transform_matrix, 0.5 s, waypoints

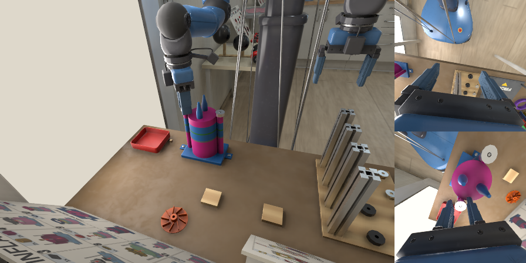R 367 -220 165, 0 0 -100, 81 58 0, 32. L 212 171 213, 0 0 -100, 0 100 0, 94. Base. Camera 830 22 462, -73 -33 -60, -36 93 -8
right matrix: -0.584 0.812 0.000 0.367 0.812 0.584 0.000 -0.220 0.000 0.000 -1.000 0.165; gripper: 0.032
left matrix: -1.000 0.000 0.000 0.212 0.000 1.000 0.000 0.171 0.000 0.000 -1.000 0.213; gripper: 0.094
base: 0.000 0.000 0.000

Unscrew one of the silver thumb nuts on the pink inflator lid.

right matrix: 0.402 0.916 -0.002 0.368 0.916 -0.402 0.001 -0.220 0.000 -0.002 -1.000 0.165
left matrix: -1.000 0.000 -0.001 0.212 0.000 1.000 0.000 0.171 0.001 0.000 -1.000 0.213
